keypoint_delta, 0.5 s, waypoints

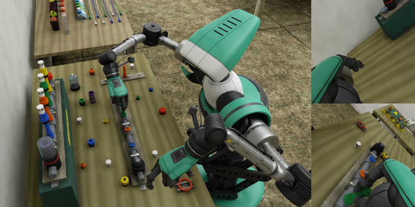R -149 893 986, 2 100 -6, 43 -6 -90, 7, tips 14 32 125, 25 50 125, 7 58 126, -10 43 56, -22 42 51. L 39 728 493, 0 100 0, 96 0 27, 96, tips 15 12 123, 24 -105 124, 6 -106 125, -10 -40 66, -21 -39 59. Base. Camera 1001, 0 67 75, 100 1 0

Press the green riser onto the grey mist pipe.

R504465503482503533517498464t501482500i499532499m500519500r500498508l501498506 L500500500t500500500i499500500m500500500r500500500l500500500 B500500500
